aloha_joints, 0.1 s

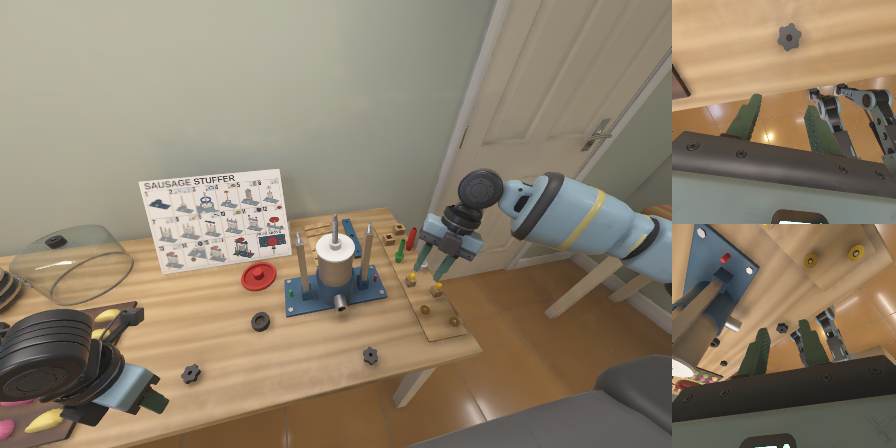R joints 97 63 -75 105 101 -86 77, 455 -293 950, -11 31 -94, -61 -77 -18, 37. L joints 126 65 -125 133 78 -70 45, 347 290 875, -1 0 -100, -39 -92 0, 54. Torso joints 441. Base. Head -12 40. Camera 177 -18 1363, 75 -16 -64, -21 -98 0
[2.195, 1.134, -2.184, 2.316, 1.369, -1.215, 0.784, 0.49, 1.687, 1.096, -1.306, 1.829, 1.764, -1.497, 1.350, 0.33, 0.441, 0.000, 0.000, 0.000, -0.208, 0.697]

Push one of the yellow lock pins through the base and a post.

[2.195, 1.133, -2.184, 2.315, 1.369, -1.216, 0.785, 0.49, 1.587, 1.174, -1.298, 1.707, 1.893, -1.458, 1.311, 0.33, 0.441, 0.000, 0.000, 0.000, -0.210, 0.696]
